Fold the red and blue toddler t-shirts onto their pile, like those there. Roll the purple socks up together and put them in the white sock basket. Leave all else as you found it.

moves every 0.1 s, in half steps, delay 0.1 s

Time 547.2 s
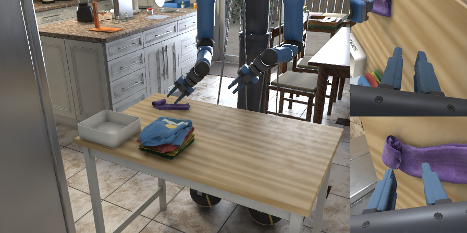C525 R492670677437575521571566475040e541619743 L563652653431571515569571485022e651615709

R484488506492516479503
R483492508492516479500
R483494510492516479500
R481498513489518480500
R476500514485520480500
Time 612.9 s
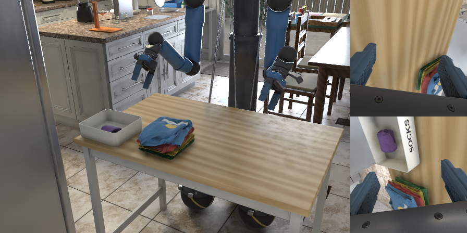C525 R456639649466577445540564565094e520643727 L590647592456577454447436445094e621643687

hold
L499500502
R500500500
hold
hold
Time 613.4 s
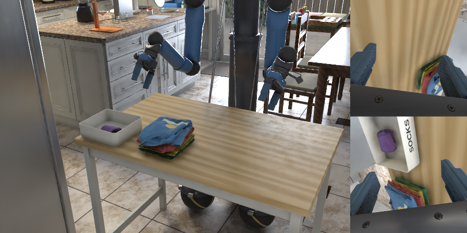C525 R456639650466577445540564565094e520643727 L590647592456577454447436445094e621643687

hold
hold
hold
hold
hold
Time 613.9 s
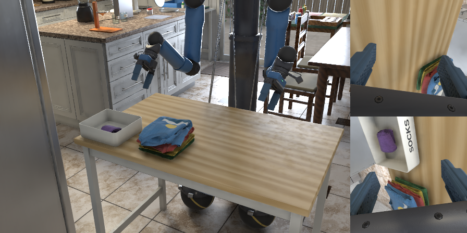C525 R456639650466577445540564565094e520643727 L590647592456577454447436445094e621643687

hold
hold
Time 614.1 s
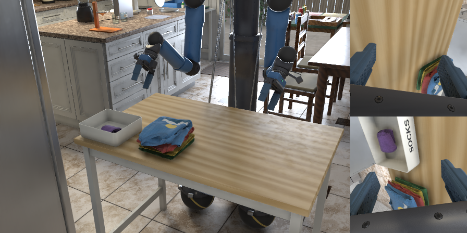C525 R456639650466577445540564565094e520643727 L590647592456577454447436445094e621643687

hold
hold
hold
hold
hold
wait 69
done
